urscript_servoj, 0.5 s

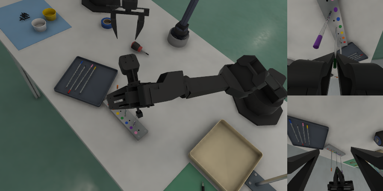R joints 62 3 104 -15 43 27, 311 -78 168, 40 37 -84, -68 74 0, 66. L joints 31 51 30 30 97 -85, 497 94 139, -25 -43 -87, 87 -50 0, 4. Camera 785 295 713, -48 -25 -84, -63 77 14
servoj([1.0783, 0.0453, 1.8152, -0.2609, 0.7547, 0.4762]) # right
rq_move(1) # right
servoj([0.5330, 0.8920, 0.5259, 0.5285, 1.6999, -1.4795]) # left
rq_move(241) # left

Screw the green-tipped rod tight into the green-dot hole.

servoj([0.5506, 0.6149, 0.9383, 0.4753, 1.3324, -1.1633]) # left
rq_move(183) # left
